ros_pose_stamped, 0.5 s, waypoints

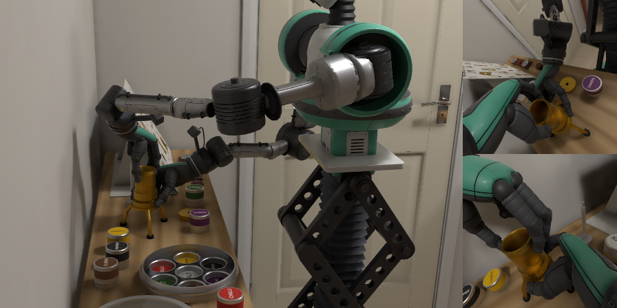R 477 -1 73, 53 63 -57, 75 -66 -4, 59, tips 15 10 124, 24 82 125, 6 86 125, -10 43 56, -22 41 51. L 480 4 145, -1 0 -100, 50 87 -1, 46, tips 13 -15 124, 24 -76 126, 6 -75 126, -10 -43 56, -22 -41 51. Base. Camera 461 1424 633, -13 -95 -30, -99 13 2
right_pose: {position: {x: 0.4773, y: -0.0009, z: 0.0735}, orientation: {x: -0.812, y: -0.354, z: -0.415, w: 0.207}}
right_gripper: {position: 0.0588}
right_thumb: {thumb_x: 0.0150, thumb_y: 0.0102, thumb_z: 0.1243}
right_index: {index_x: 0.0242, index_y: 0.0815, index_z: 0.1253}
right_middle: {middle_x: 0.0062, middle_y: 0.0864, middle_z: 0.1254}
right_ring: {ring_x: -0.0100, ring_y: 0.0432, ring_z: 0.0556}
right_little: {little_x: -0.0218, little_y: 0.0414, little_z: 0.0509}
left_pose: {position: {x: 0.4797, y: 0.0035, z: 0.1452}, orientation: {x: -0.257, y: -0.966, z: 0.002, w: 0.002}}
left_gripper: {position: 0.0456}
left_thumb: {thumb_x: 0.0134, thumb_y: -0.0152, thumb_z: 0.1243}
left_index: {index_x: 0.0238, index_y: -0.0761, index_z: 0.1258}
left_middle: {middle_x: 0.0059, middle_y: -0.0754, middle_z: 0.1255}
left_ring: {ring_x: -0.0097, ring_y: -0.0428, ring_z: 0.0558}
left_little: {little_x: -0.0219, little_y: -0.0412, little_z: 0.0508}
base: {forward: 0.0000, left: 0.0000, turn_left: 0.000}

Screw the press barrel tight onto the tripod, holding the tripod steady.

right_pose: {position: {x: 0.4765, y: 0.0002, z: 0.0730}, orientation: {x: -0.812, y: -0.355, z: -0.415, w: 0.207}}
right_gripper: {position: 0.0439}
right_thumb: {thumb_x: 0.0159, thumb_y: 0.0470, thumb_z: 0.1163}
right_index: {index_x: 0.0215, index_y: 0.0631, index_z: 0.1224}
right_middle: {middle_x: 0.0057, middle_y: 0.0673, middle_z: 0.1223}
right_ring: {ring_x: -0.0102, ring_y: 0.0435, ring_z: 0.0553}
right_little: {little_x: -0.0214, little_y: 0.0414, little_z: 0.0510}
left_pose: {position: {x: 0.4792, y: 0.0070, z: 0.1452}, orientation: {x: 0.069, y: -0.998, z: -0.005, w: 0.001}}
left_gripper: {position: 0.0564}
left_thumb: {thumb_x: 0.0144, thumb_y: -0.0116, thumb_z: 0.1243}
left_index: {index_x: 0.0239, index_y: -0.0825, index_z: 0.1258}
left_middle: {middle_x: 0.0059, middle_y: -0.0835, middle_z: 0.1247}
left_ring: {ring_x: -0.0097, ring_y: -0.0408, ring_z: 0.0619}
left_little: {little_x: -0.0209, little_y: -0.0392, little_z: 0.0558}
base: {forward: -0.0001, left: 0.0002, turn_left: 0.000}
